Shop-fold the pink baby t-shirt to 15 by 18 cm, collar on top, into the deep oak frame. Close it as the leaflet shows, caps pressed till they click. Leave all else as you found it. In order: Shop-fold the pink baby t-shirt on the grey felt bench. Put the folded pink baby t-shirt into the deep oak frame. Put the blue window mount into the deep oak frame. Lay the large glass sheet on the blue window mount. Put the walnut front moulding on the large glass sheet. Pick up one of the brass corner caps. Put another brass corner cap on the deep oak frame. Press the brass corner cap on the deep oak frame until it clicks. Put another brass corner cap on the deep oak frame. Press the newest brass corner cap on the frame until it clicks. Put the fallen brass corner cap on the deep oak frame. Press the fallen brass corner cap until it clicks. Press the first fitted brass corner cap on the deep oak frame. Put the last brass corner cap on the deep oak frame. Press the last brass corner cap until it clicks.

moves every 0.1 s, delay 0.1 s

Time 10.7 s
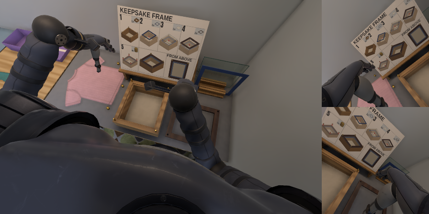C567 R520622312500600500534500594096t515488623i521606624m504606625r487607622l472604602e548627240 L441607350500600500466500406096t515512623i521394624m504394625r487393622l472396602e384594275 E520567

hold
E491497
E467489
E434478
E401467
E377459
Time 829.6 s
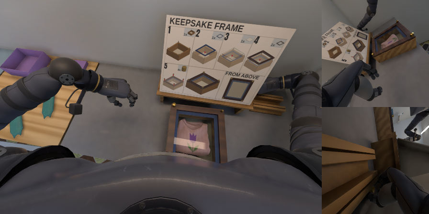C566 R623656346475581553407495465014t515526625i515567625m506543574r490540566l478539560e614597271 L465617304500600499401500485028t515475625i523432626m506432626r490459566l479461560e373582263 E500566

hold
hold
hold
R500501499
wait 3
Rt501507500i500495500
hold
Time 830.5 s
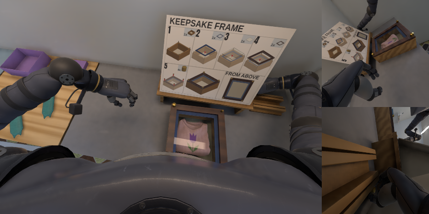C566 R623656345475581553407495465014t514526625i515567625m506543574r490540566l478539560e614597271 L465617304500600499401500485028t515475625i523432626m506432626r490459566l479461560e373582263 E500566

Rt501507500i500495500
Rt501506500i501494500
Rt501506500i501494500
Rt501503499i500498499
Rt502507497i501494497m500500499r500500499l501500499
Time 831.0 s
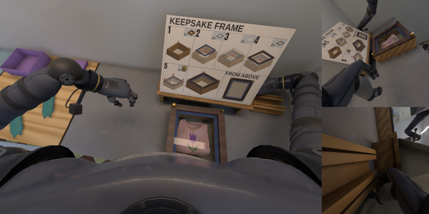C566 R623656345475581553407495465005t514533625i516561626m506543574r490540566l478539560e614597271 L465617304500600499401500485028t515475625i523432626m506432626r490459566l479461560e374582263 E500566

Rt502512496i501490496m500500497r500500497l501500497
Rt502508497i501494498
Rt501506498i500496499m500500497r500500497l501500497
Rt501505499m500500497r500500497l500500498
Ri501495499m500500497l500501498
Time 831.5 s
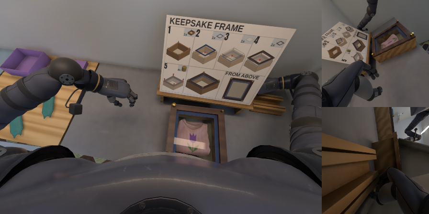C566 R623657345475581553407495465003t514534624i516561625m506544571r490540563l479539557e614597271 L465617304500600499401500485028t515475625i523432626m506432626r490459566l479461560e373582263 E500566

Rm500500497r500501498
hold
hold
hold
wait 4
R500498500
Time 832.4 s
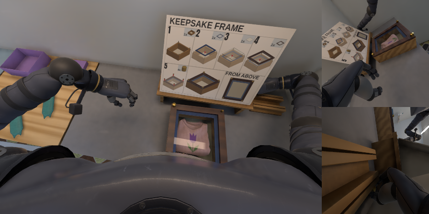C566 R623657345475581553407495465003t514534624i516561625m507544568r491541560l479540555e614597271 L465617304500600499401500485028t515475625i523432626m506432626r490459566l479461560e373582263 E500566

R500497500
R500496500
R500496500
R500496500
R500496500
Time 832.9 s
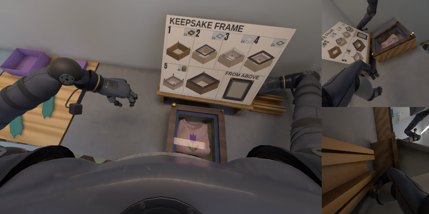C566 R623655345475581553407495465003t514534625i516561625m507544568r491541560l479540555e615597270 L465617304500600499401500485028t515475625i523432626m506432626r490459566l479461560e373582263 E500566

R501496500
R501497500
R500498500
hold
hold
R500496500501501500500
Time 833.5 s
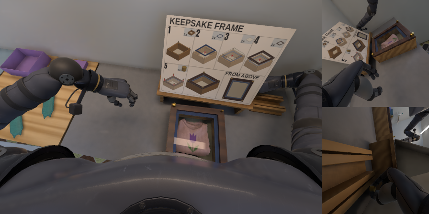C566 R623653345475581553407495465003t514534625i516561625m507544568r491541560l479540555e615597269 L465617304500600499401500485028t515475625i523432626m506432626r490459566l479461560e373582263 E500566

R501492499502502500500
R502488496502503501500
R503486494502503501500
R502486490502503501500
R500488485501503501500e509502472
